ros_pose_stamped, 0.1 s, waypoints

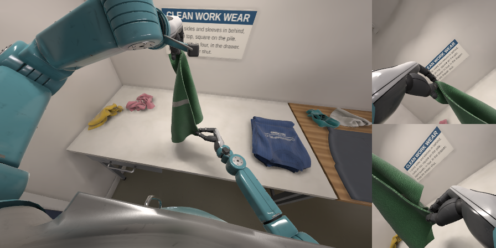R 474 17 1038, 22 97 -9, 98 -22 1, 0, tips 15 37 125, 21 49 125, 3 48 126. L 497 111 1381, 50 0 -87, -87 0 -50, 0, tips 16 -58 118, 22 -68 124, 5 -37 120. Base. Head 10 50. Camera 99 13 1536, 63 11 -77, 18 -98 0
right_pose: {position: {x: 0.4739, y: 0.0170, z: 1.0382}, orientation: {x: -0.575, y: -0.463, z: -0.528, w: 0.420}}
right_gripper: {position: 0.0000}
right_thumb: {thumb_x: 0.0154, thumb_y: 0.0368, thumb_z: 0.1251}
right_index: {index_x: 0.0211, index_y: 0.0490, index_z: 0.1252}
right_middle: {middle_x: 0.0033, middle_y: 0.0483, middle_z: 0.1262}
left_pose: {position: {x: 0.4970, y: 0.1114, z: 1.3806}, orientation: {x: -0.684, y: 0.683, z: -0.182, w: 0.182}}
left_gripper: {position: 0.0000}
left_thumb: {thumb_x: 0.0161, thumb_y: -0.0584, thumb_z: 0.1183}
left_index: {index_x: 0.0216, index_y: -0.0680, index_z: 0.1243}
left_middle: {middle_x: 0.0053, middle_y: -0.0366, middle_z: 0.1196}
base: {forward: 0.0000, left: 0.0000, turn_left: 0.000}
head: {pan: 0.176, tilt: 0.873}

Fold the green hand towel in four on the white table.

right_pose: {position: {x: 0.4746, y: 0.0131, z: 1.0382}, orientation: {x: -0.576, y: -0.464, z: -0.527, w: 0.419}}
right_thumb: {thumb_x: 0.0199, thumb_y: 0.0762, thumb_z: 0.1044}
right_index: {index_x: 0.0181, index_y: 0.0241, index_z: 0.1115}
right_middle: {middle_x: 0.0053, middle_y: 0.0349, middle_z: 0.1182}
left_pose: {position: {x: 0.4967, y: 0.1134, z: 1.3806}, orientation: {x: -0.685, y: 0.682, z: -0.181, w: 0.182}}
left_thumb: {thumb_x: 0.0199, thumb_y: -0.0762, thumb_z: 0.1066}
left_index: {index_x: 0.0207, index_y: -0.0493, index_z: 0.1181}
left_middle: {middle_x: 0.0056, middle_y: -0.0354, middle_z: 0.1189}
base: {forward: 0.0002, left: 0.0007, turn_left: 0.001}
